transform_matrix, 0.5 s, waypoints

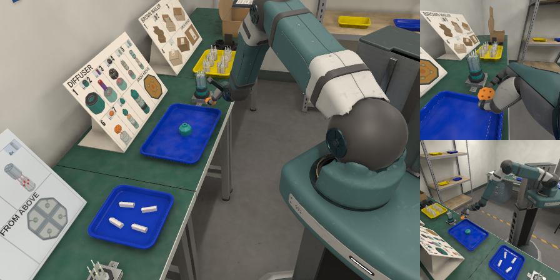R -99 -686 73, 36 -58 -73, -85 -53 0, 22, tips 16 21 124, 15 71 126, 6 44 66. Base. Camera 471 191 758, -40 -64 -65, -82 57 -5
matrix: 0.391 -0.848 0.358 -0.099 -0.621 -0.531 -0.577 -0.686 0.679 0.004 -0.734 0.073; gripper: 0.022; thumb: 0.016 0.021 0.124; index: 0.015 0.071 0.126; middle: 0.006 0.044 0.066
base: 0.000 0.000 0.000

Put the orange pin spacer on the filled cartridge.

matrix: 0.392 -0.847 0.358 -0.110 -0.620 -0.531 -0.578 -0.728 0.680 0.004 -0.733 0.149; gripper: 0.007; thumb: 0.016 0.025 0.123; index: 0.016 0.066 0.125; middle: 0.006 0.045 0.065
